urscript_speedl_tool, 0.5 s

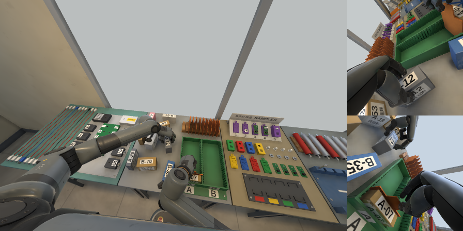R 92 618 207, 49 87 -1, 6 -2 100, 9, tips 16 34 123, 25 59 125, 6 59 124, -13 42 58. L -41 675 403, 0 100 0, -99 0 -16, 37, tips 18 -20 123, 26 -73 124, 6 -73 124, -13 -42 57. Base. Camera 743, 0 73 69, 100 0 0

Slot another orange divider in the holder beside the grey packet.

speedl(in_tool([-0.035, 0.215, -0.054, -0.39, 0.01, -0.76]), a=5) # right
rq_move(221) # right
set_thumb([0.002, 0.000, 0.000]) # right
set_index([0.000, 0.000, 0.000]) # right
set_middle([0.000, 0.000, 0.000]) # right
set_ring([0.001, -0.001, 0.009]) # right
speedl(in_tool([0.000, 0.000, 0.000, 0.00, 0.00, 0.00]), a=5) # left
rq_move(196) # left
set_thumb([0.000, 0.000, 0.000]) # left
set_index([0.000, 0.000, 0.000]) # left
set_middle([0.000, 0.000, 0.000]) # left
set_ring([0.000, -0.003, -0.002]) # left
set_base([0.000, 0.000, 0.000])
